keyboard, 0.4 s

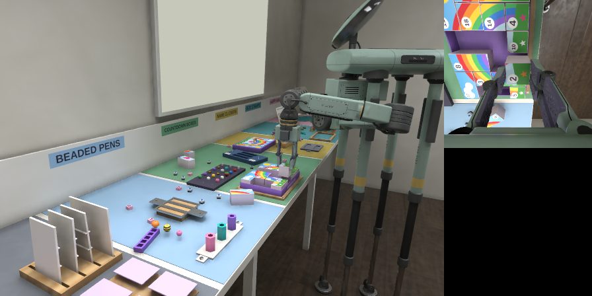R 250 356 1106, 0 100 0, 87 0 -49, 38. Base. Camera 460, 0 26 97, 100 -1 0

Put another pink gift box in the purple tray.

> a1 f16 w1 x3
